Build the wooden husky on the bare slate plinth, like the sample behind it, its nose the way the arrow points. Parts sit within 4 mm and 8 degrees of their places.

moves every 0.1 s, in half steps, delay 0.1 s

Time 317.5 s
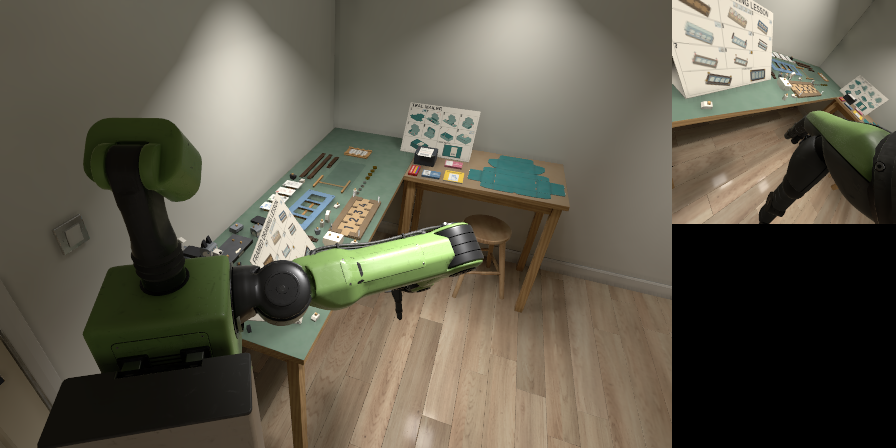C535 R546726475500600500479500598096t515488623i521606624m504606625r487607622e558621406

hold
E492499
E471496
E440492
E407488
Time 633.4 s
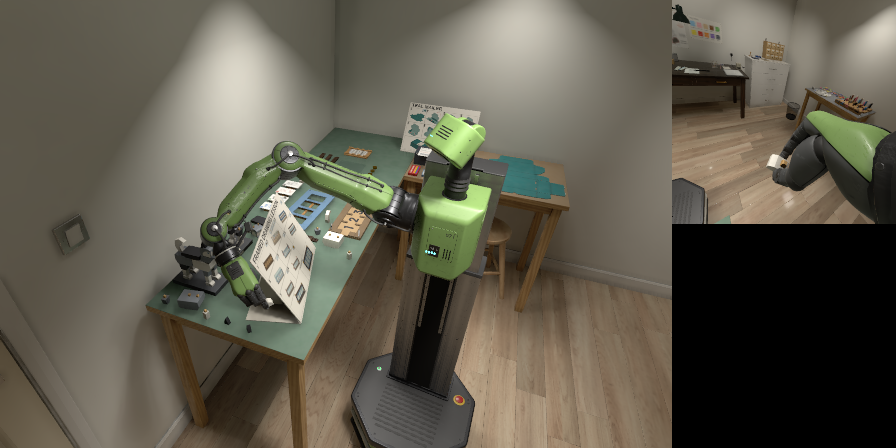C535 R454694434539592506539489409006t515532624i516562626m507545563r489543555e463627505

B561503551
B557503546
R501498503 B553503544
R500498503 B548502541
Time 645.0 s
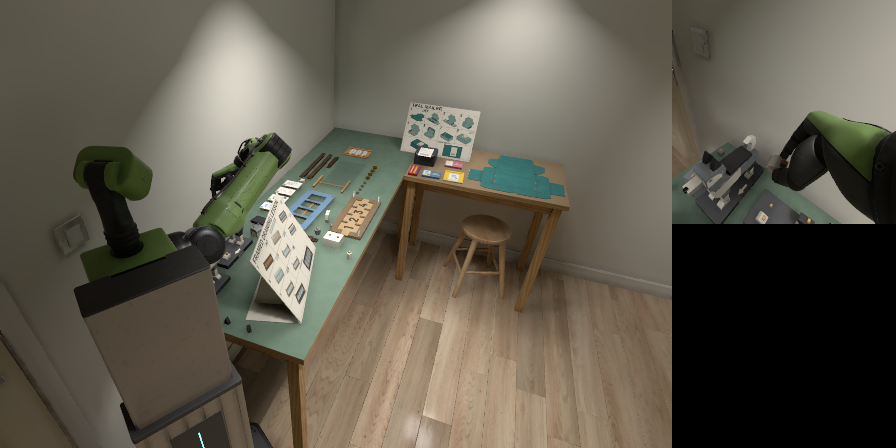C535 R394694569486592463401489510007t516532624i516562626m507545563r489543555e453627525

hold
R500504500
R498516500e500516500
R498532500e500534500
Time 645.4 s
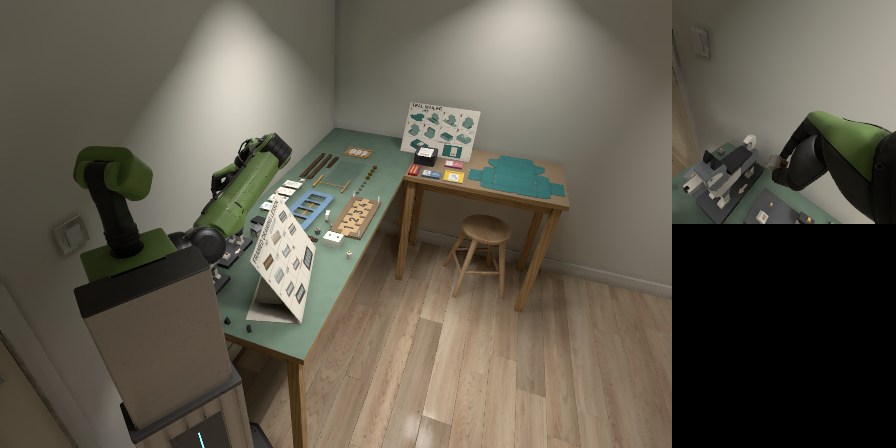C535 R395694568486592464401489511007t516532624i516562626m507545563r489543555e453627525

R500546500e500546500
R500554500e500548502
R498552500e500546502
R498548500e500546500
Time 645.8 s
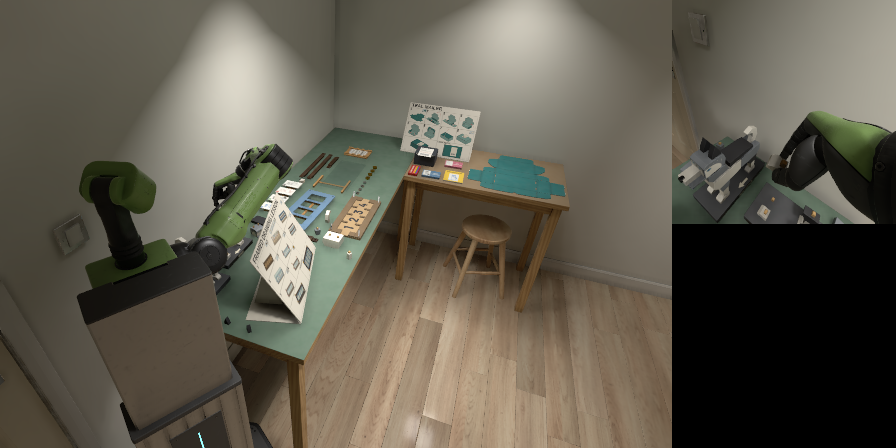C535 R395705568486592464401489511007t516532624i516562626m507545563r489543555e453636526

R498546500e500546500
R500546500e500546500
R500546500e500544500
R500538500e500542500
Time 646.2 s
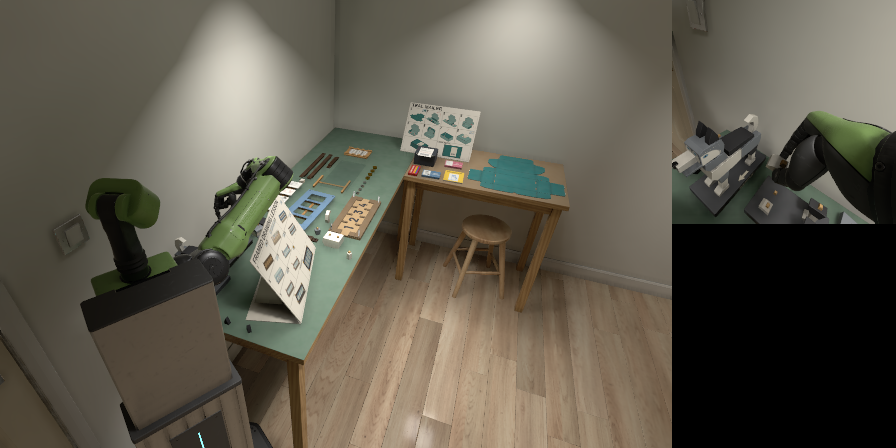C535 R395715568486592464401489511007t516532624i516562626m507545563r489543555e453646526

R498526500e500534498
hold
hold
hold
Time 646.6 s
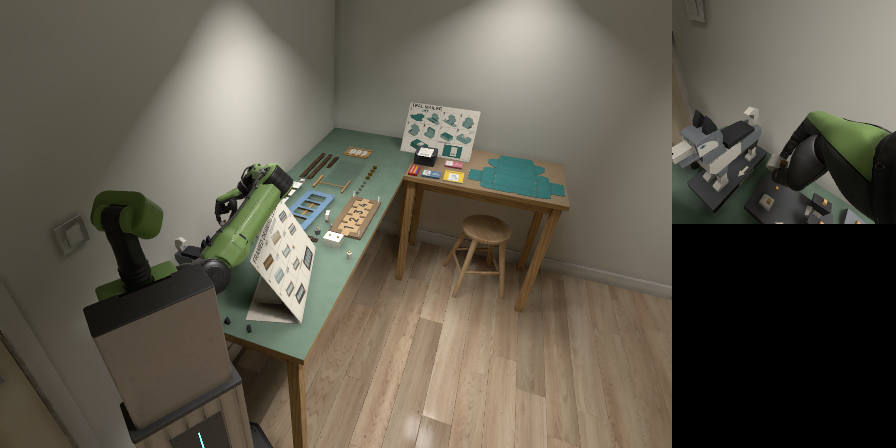C535 R394719568486592464401489511007t516532624i516562626m507545563r489543555e453653525

hold
hold
R490520503504504498500
R478540507510508495500
R468558510514512491500
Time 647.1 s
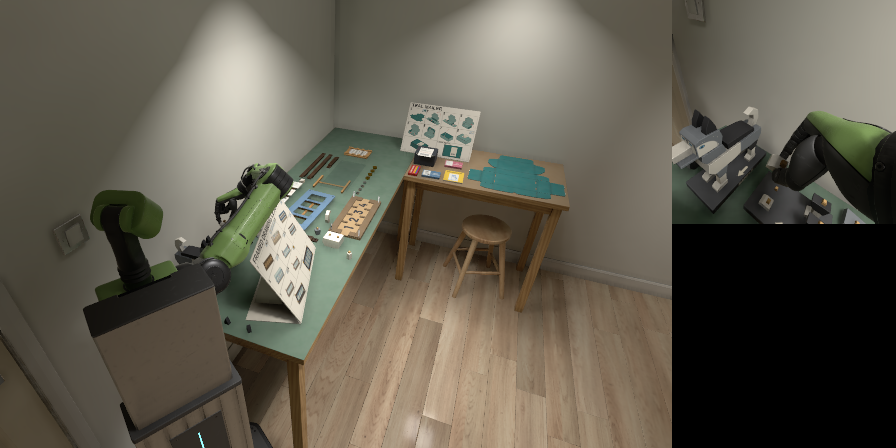C535 R394720568486592465401490511007t516532624i516562626m507545563r489543555e453653526

R464570510517514489500
R464574506519514489500
R470572504522514491500t500511497i502488496
R474568501522512491500
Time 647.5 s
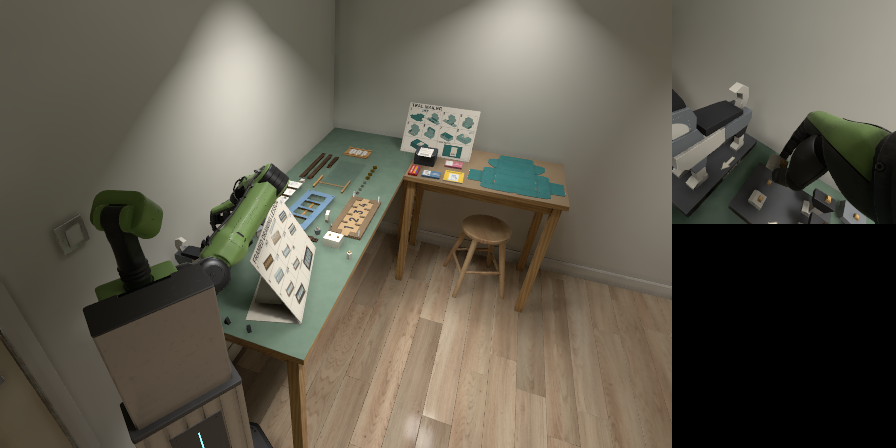C535 R386736571491597478402495521007t516532624i516562626m507545563r489543555e448653528

R480562499519512489500
R486548497516510491500
R492530496512506495500
R498514498
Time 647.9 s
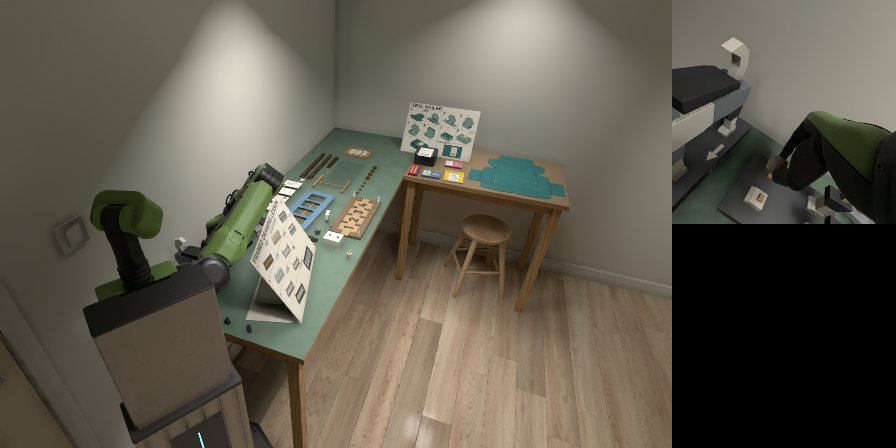C535 R383747571496599490404499527007t516532624i516562626m507545563r489543555e445654530

R500504500
hold
hold
R498518500506502494500
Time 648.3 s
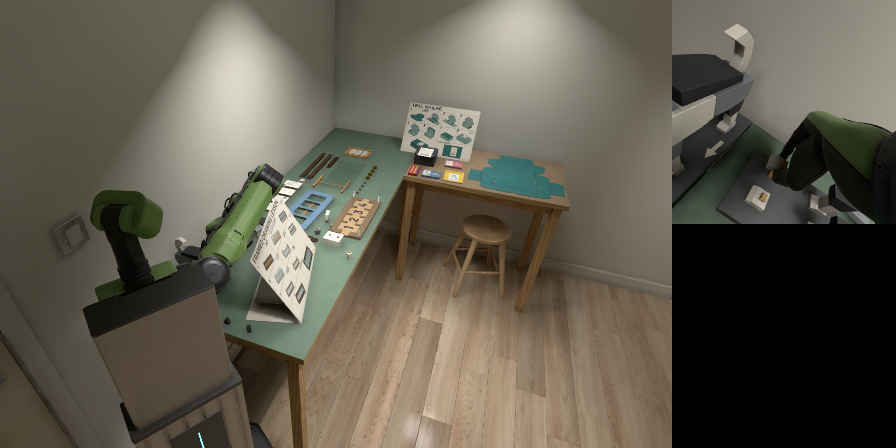C535 R383749571496600493404498528007t516532624i516562626m507545563r489543555e445654530

R498534498511502489500
R498532496510502491500
R500516498
R502506498502502498500
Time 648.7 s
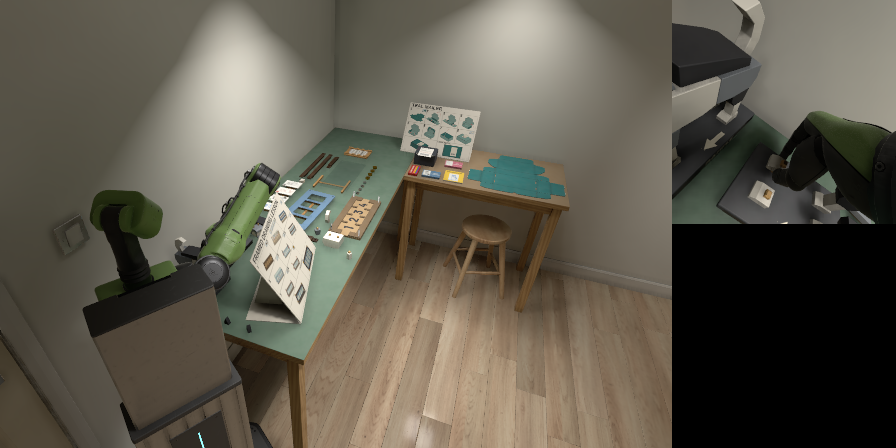C535 R383755571502600499404502530007t516532624i516562626m507545563r489543555e442654531

R500504500
R498504500500502500500
R498506500500504500500
R500506500502504498500
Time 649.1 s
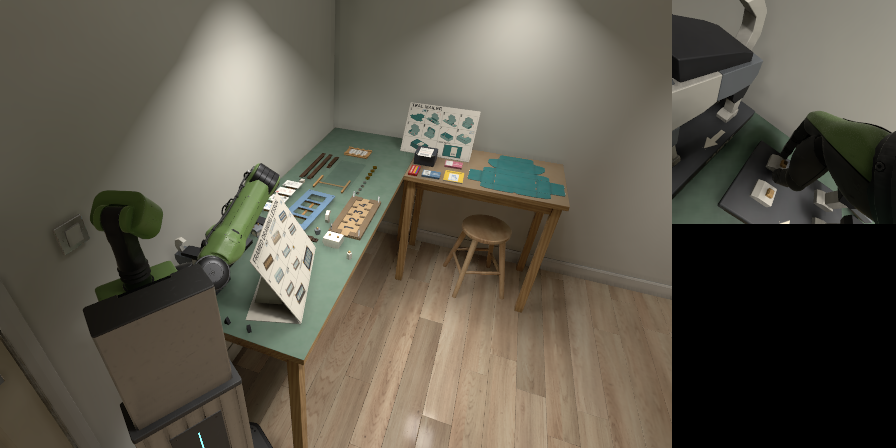C535 R383756571502600499405502532007t516532624i516562626m507545563r489543555e442655531

R500508498t502511496i501488496
hold
R500502500500502500500
R500500500
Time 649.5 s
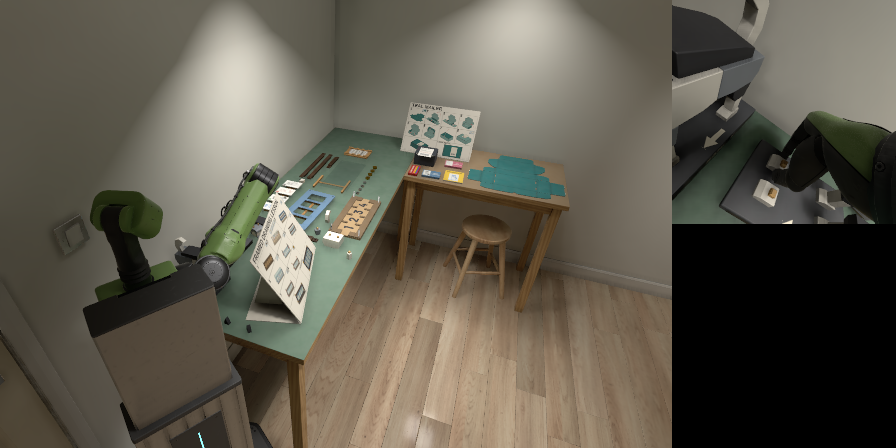C535 R383757571503600500405503532007t516532624i515561626m507545563r489543555e441655532

hold
hold
hold
R500502500500502498500
R500506500500504498500
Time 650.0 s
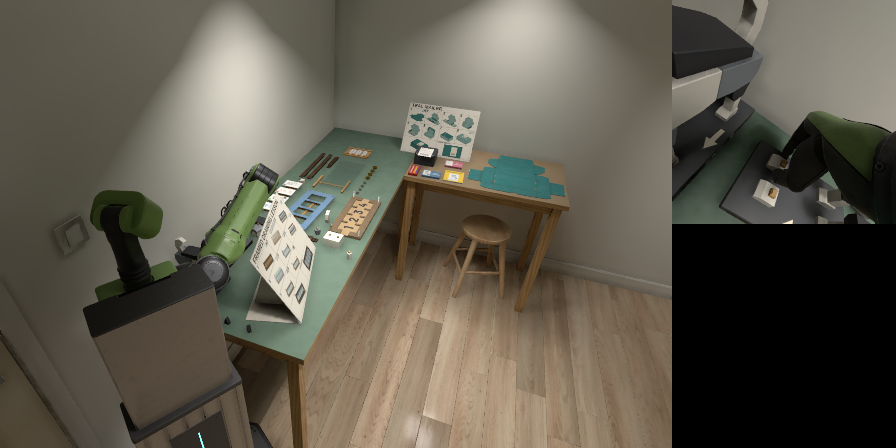C535 R383757571503600500406503533007t517532624i515562626m507545563r489543555e441655532

R500506500500506498500
R500506498
hold
hold
